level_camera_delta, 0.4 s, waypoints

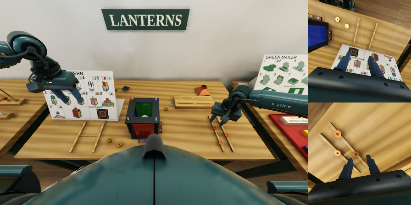R 341 494 294, 0 100 0, -90 0 43, 40. L -341 314 293, -1 100 -2, -100 -1 -1, 52. Base. Head 0 49. Camera 565, 0 75 66, 100 0 0

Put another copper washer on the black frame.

R499500500 L499501501 B493490500
